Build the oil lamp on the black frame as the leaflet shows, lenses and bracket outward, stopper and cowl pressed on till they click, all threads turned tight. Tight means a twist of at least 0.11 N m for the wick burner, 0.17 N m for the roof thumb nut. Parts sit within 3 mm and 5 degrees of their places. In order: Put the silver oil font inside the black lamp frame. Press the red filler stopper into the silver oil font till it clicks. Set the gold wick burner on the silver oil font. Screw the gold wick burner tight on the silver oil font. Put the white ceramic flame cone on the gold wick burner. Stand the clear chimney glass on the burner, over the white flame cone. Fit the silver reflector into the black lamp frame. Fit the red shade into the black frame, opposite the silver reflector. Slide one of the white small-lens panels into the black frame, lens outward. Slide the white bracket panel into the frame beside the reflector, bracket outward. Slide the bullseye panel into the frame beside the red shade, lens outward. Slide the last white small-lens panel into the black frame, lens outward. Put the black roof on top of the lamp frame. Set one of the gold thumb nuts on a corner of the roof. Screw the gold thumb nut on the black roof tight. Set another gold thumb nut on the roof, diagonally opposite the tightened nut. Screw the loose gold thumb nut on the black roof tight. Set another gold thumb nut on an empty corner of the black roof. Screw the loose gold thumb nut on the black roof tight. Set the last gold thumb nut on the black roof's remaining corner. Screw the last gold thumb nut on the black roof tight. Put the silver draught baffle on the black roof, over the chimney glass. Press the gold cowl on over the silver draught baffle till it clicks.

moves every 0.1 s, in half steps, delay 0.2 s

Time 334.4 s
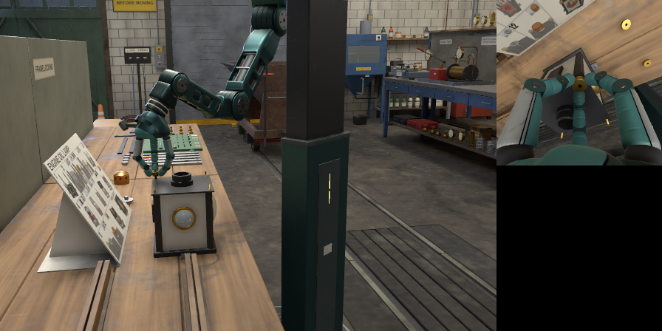C514 R434582576500600499577501564018t500483652i516509652m484509652e484546638

R502500501
hold
R502498501
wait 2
R502504501500504500500
R502506501500510500500
R502508501500524500500
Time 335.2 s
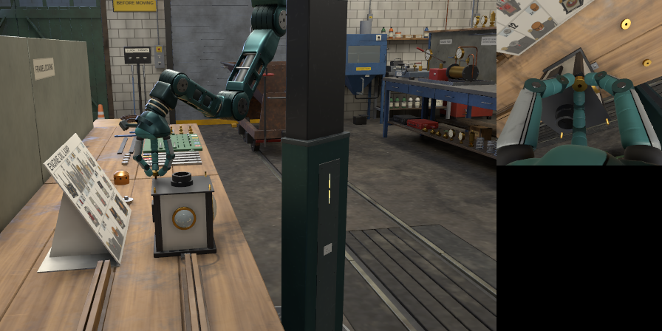C514 R434582576500600499578501563018t500483653i516509652m484509652e485546639

R500506500501542498500
R502504501501566498500t500513494i485490491m515492492
R502502501500584500500t500515493i483489490m517490490
R502502501500592500500t500516492i481488489m519489489
